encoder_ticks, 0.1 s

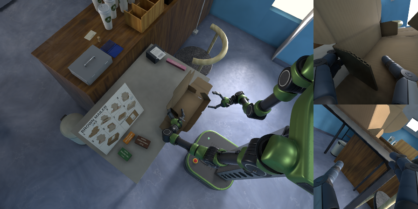R joints 66 -9 57 52 -96 -93, 344 -266 715, 88 46 10, 25 -64 73, 109, tips 0 -63 145, 12 63 147, -12 63 147. L joints 2 7 62 71 -93 -32, 531 14 806, 52 -84 -12, -83 -47 -32, 83, tips 0 47 146, 12 -55 146, -12 -51 147. Torso joints 634. Base. Camera 389 567 2170, 19 -34 -92, -82 -57 4
2800,1948,2698,2637,955,991,109,0,-63,145,12,63,147,-12,63,147,2074,2133,2755,2850,988,1678,83,0,47,146,12,-55,146,-12,-51,147,634,0,0,2048

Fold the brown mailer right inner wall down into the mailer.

2795,1947,2702,2639,959,997,108,0,-63,145,12,63,147,-12,63,146,2071,2129,2749,2836,1013,1656,86,0,52,146,12,-51,146,-12,-51,147,633,0,0,2048
